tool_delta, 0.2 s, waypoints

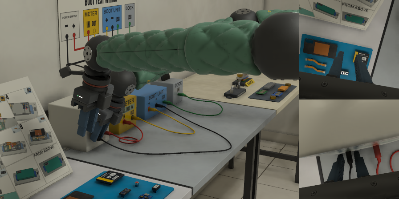R -160 539 1482, -39 90 21, 49 0 87, 23. L -159 420 1207, -22 97 12, 49 0 87, 26. Base. Camera 1349, 0 27 96, 100 -1 0

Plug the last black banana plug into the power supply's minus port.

R499500499500500500507 L500500500 B500500500
